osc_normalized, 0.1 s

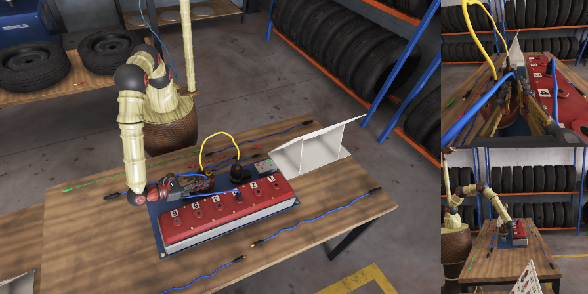R 594 -2 150, -2 96 -29, 100 1 -1, 14. Base. Camera 1163 -217 1059, -59 30 -75, 44 90 1

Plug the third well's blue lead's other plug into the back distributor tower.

[-0.002, 0.000, -0.005, -0.004, -0.004, -0.002, 0.63, 0.000, 0.000, 0.000]
